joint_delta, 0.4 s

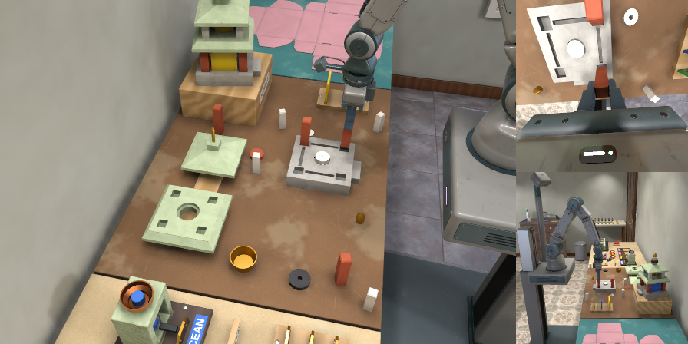R joints 10 24 0 136 0 21 -13, 401 -60 130, 0 0 -100, 5 -100 0, 21. Torso joints 585. Base. Camera 383 860 873, 18 -67 -72, -96 -26 0

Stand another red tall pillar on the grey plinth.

R500510500500500490500490 B500500500
